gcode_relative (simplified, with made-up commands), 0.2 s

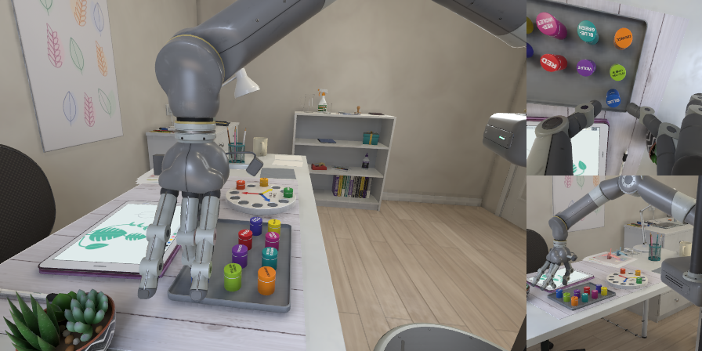R 594 451 80, -3 5 -100, -48 88 5, 42, tips 0 -34 176, 30 123 159, 0 32 178, -30 125 157. Base. Camera 323 730 323, 46 -84 -30, -87 -49 3

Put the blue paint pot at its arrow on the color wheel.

G91 G1 X0.0 Y0.8 Z-2.4 A0.0 B0.0 C0.0 S42.2
